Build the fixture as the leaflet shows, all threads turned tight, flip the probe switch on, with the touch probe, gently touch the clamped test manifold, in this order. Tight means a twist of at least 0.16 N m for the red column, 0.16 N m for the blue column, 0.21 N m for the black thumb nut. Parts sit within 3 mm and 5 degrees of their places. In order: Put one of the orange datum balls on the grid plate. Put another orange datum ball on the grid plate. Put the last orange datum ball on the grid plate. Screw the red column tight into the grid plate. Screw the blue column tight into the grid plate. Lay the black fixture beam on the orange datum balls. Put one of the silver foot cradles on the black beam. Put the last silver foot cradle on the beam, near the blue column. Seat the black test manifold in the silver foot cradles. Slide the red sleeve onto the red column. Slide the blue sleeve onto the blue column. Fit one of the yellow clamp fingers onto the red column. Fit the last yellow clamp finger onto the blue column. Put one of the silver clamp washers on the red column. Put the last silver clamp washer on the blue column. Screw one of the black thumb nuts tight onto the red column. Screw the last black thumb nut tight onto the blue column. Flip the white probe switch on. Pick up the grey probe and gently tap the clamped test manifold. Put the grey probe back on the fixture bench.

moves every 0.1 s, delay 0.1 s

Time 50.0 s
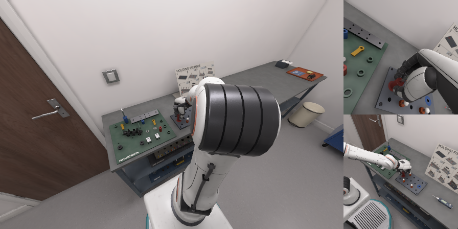C545 R515646398498600500467500594018t522545677i535584679m509584678r486561579l469560572e523531281 E472545

R500502498500515499500t504525492i496483494
R499502498500514499500
R499502498500513499500
R499502498500513500500
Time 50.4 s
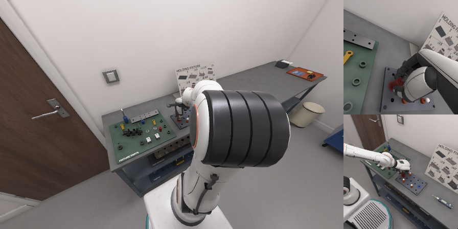C545 R515646398499600500491500600018t521545677i534584679m509584678r486561579l469560572e522531276 E472545

R499502498499513500500
R499502498499513499500
R499502498499514499500
R499502498500515500500
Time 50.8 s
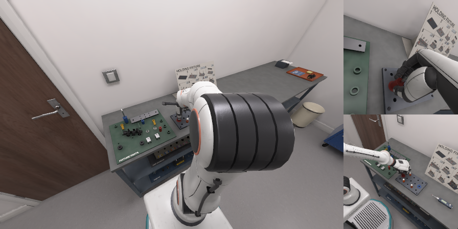C545 R515646398499600500509500600018t521545677i534584679m509584678r486561579l469560572e522531275 E472545

R499502498500515500500
R499502498499515499500
R499502498499515499500
R499501498499515499500
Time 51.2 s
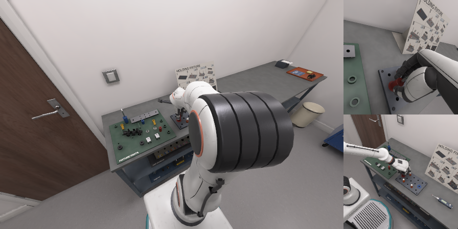C545 R515646398499600501532500595018t521545677i534584679m509584678r486561579l469560572e522531275 E472545

R499501499499520500500
R499501499499531500500
R499501499499540499500
R499500500499546499500
